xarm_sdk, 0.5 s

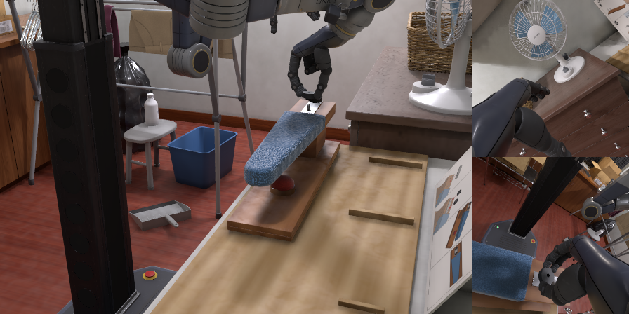R 462 -28 171, 0 -1 -100, -96 28 0, 21, tips 15 27 124, 23 63 125, 6 63 125, -10 42 56, -22 42 51. L 323 358 242, 34 0 -94, -94 0 -34, 96, tips 15 12 123, 21 -106 124, 4 -106 125, -13 -107 122, -28 -104 102. Base. Camera 705 -1077 477, -33 86 -39, 93 36 -1
right.set_servo_cartesian([462.2, -28.5, 171.2, 180.0, -0.5, -106.0])
right.set_gripper_position(188)
right.move_thumb(15.3, 26.7, 124.1)
right.move_index(23.4, 62.7, 124.8)
right.move_middle(5.8, 63.3, 125.4)
right.move_ring(-10.4, 42.1, 56.1)
right.move_little(-21.9, 42.2, 51.1)
left.set_servo_cartesian([323.1, 358.1, 242.3, -160.1, 0.2, -90.1])
left.set_gripper_position(850)
left.move_thumb(15.0, 12.0, 123.1)
left.move_index(21.1, -105.7, 124.2)
left.move_middle(4.0, -106.2, 125.3)
left.move_ring(-12.6, -106.9, 121.5)
left.move_little(-28.2, -104.4, 102.2)
base.move(0.0, 0.0, 0.0)

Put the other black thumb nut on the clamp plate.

right.set_servo_cartesian([463.1, -21.3, 164.6, 180.1, -0.4, -106.0])
right.set_gripper_position(57)
right.move_thumb(16.2, 42.4, 120.1)
right.move_index(22.4, 55.9, 122.8)
right.move_middle(5.4, 54.6, 121.3)
right.move_ring(-10.6, 42.3, 55.9)
right.move_little(-21.5, 42.2, 50.9)
left.set_servo_cartesian([323.2, 357.4, 242.5, -160.1, 0.3, -90.1])
